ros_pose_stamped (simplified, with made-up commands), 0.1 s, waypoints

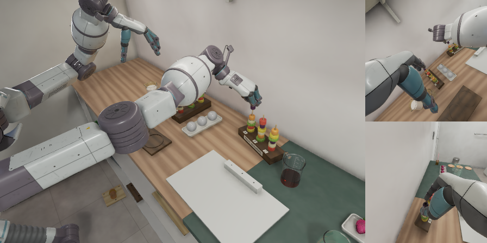R 1071 28 194, 45 12 -88, 25 -97 0, 11, tips 23 35 153, 24 81 155, 9 53 88. L 689 274 398, 0 0 -100, -100 0 0, 119, tips 21 14 152, 30 -130 154, 6 -130 154. Base. Camera 584 -700 756, 19 78 -60, 94 -32 -11
right_pose: {position: {x: 1.0710, y: 0.0281, z: 0.1941}, orientation: {x: -0.963, y: -0.120, z: -0.239, w: 0.031}}
right_gripper: {position: 0.0115}
right_thumb: {thumb_x: 0.0225, thumb_y: 0.0352, thumb_z: 0.1529}
right_index: {index_x: 0.0239, index_y: 0.0807, index_z: 0.1545}
right_middle: {middle_x: 0.0090, middle_y: 0.0534, middle_z: 0.0881}
left_pose: {position: {x: 0.6893, y: 0.2736, z: 0.3980}, orientation: {x: 0.707, y: -0.707, z: 0.000, w: 0.000}}
left_gripper: {position: 0.1190}
left_thumb: {thumb_x: 0.0215, thumb_y: 0.0137, thumb_z: 0.1519}
left_index: {index_x: 0.0299, index_y: -0.1296, index_z: 0.1536}
left_middle: {middle_x: 0.0058, middle_y: -0.1301, middle_z: 0.1545}
base: {forward: 0.0000, left: 0.0000, turn_left: 0.000}

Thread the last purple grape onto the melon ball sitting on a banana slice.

right_pose: {position: {x: 1.0707, y: 0.0282, z: 0.1944}, orientation: {x: -0.964, y: -0.121, z: -0.236, w: 0.031}}
right_gripper: {position: 0.0102}
right_thumb: {thumb_x: 0.0215, thumb_y: 0.0382, thumb_z: 0.1529}
right_index: {index_x: 0.0234, index_y: 0.0787, index_z: 0.1545}
right_middle: {middle_x: 0.0080, middle_y: 0.0545, middle_z: 0.0921}
left_pose: {position: {x: 0.6890, y: 0.2737, z: 0.3981}, orientation: {x: 0.707, y: -0.707, z: 0.000, w: 0.000}}
base: {forward: 0.0002, left: 0.0001, turn_left: 0.000}
